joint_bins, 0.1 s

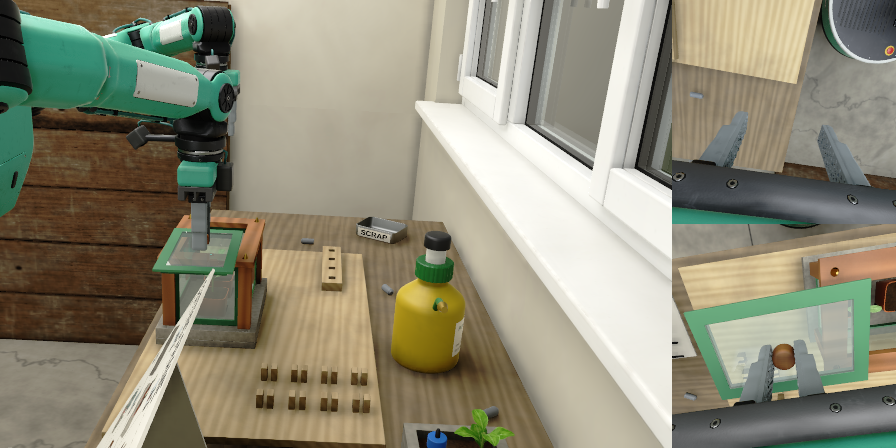R joints 118 39 -113 115 -72 78 68, 508 -156 215, 0 -1 -100, -3 100 -1, 20. L joints 111 67 -90 123 107 -101 -33, 451 316 283, 0 0 -100, -100 1 0, 70. Torso joints 574. Base. Camera 668 -1088 567, 4 95 -32, 100 -2 6

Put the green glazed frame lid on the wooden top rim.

127 116 130 124 130 126 135 0 128 128 128 128 128 128 128 163 128 128 128 128
